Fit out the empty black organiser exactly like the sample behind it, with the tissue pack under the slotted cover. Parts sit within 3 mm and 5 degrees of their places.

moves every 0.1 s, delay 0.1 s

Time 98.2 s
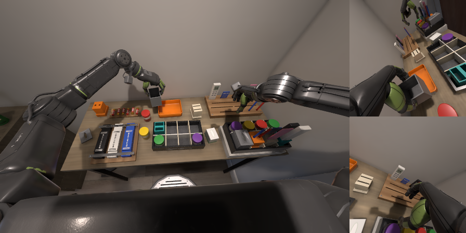C556 R575606337500600500520500598057t515511625i524583626m506583626r490540566l478539559e630544264 L478615362500600499402500479053t515488625i524420626m506420625r490459557l478459551e409573300 E497556

L542500471500504500500r500499499
L541501471500504500500
L541502471500504499500
L541502471499504499500
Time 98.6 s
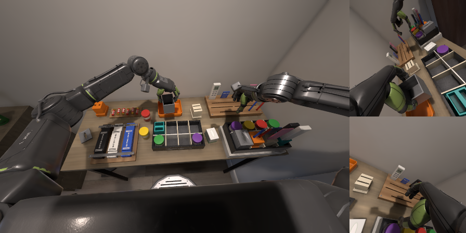C556 R575606337500600500520500598057t515511625i524583626m506583626r490540566l478539559e629544264 L496615350500600499401500485053t515488625i524420626m506420625r490458556l478458551e413574301 E497556

L541501471499504500500
L541501472500504500500
L541501472501504499500e525501508
L540502472500504500500
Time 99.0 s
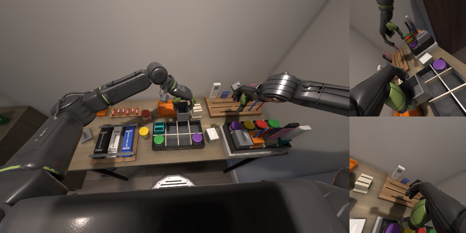C556 R575606337500600500520500598057t515511625i524583626m506583626r490540566l478539559e629544264 L515617337500600499400500491053t515488625i524420626m507420625r490458556l478458551e422576304 E497556

L537502474500503500500
L531505478500503500500
L518510486
L506514493
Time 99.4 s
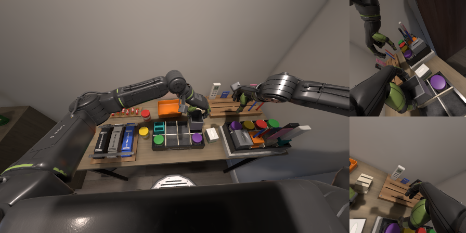C556 R575606337500600500520500598057t515511625i524583626m506583626r490540566l478539559e629544264 L530619327499600499400499496053t515488625i524420626m507420625r490458556l478458551e432577307 E497556

L500509498
hold
L499499499
hold
